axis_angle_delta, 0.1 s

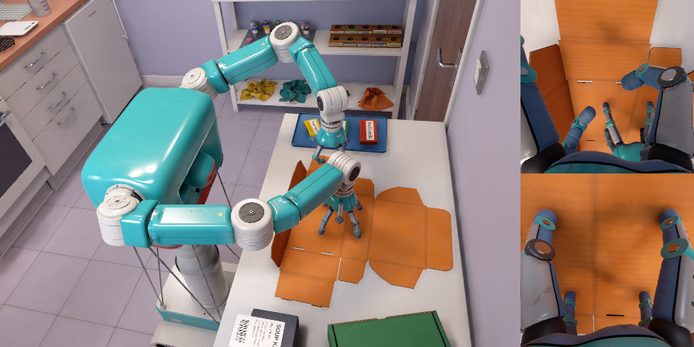R 541 0 12, 0 0 -100, -73 68 0, 126, tips 0 -73 123, 73 0 123, 0 73 123, -73 0 124. L 489 159 102, 0 -2 -100, 70 71 -1, 44, tips 0 29 111, 97 0 108, 0 -29 111, -92 0 112. Base. Camera 592 -751 973, -25 66 -71, 96 24 -11

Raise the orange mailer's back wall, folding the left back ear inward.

right position: 0.0 -0.1 -1.7; gripper: 11.8; thumb: 0.0 0.7 0.2; index: -1.2 0.0 0.4; middle: 0.0 -1.3 0.5; ring: 0.5 0.0 0.2
left position: 4.1 0.8 -1.1; rotation: -0.03 0.05 1.00 20.0; index: 0.0 0.0 0.0; middle: 0.0 0.0 0.0; ring: -0.4 0.0 -0.4
base: 0.0 0.0 0.0
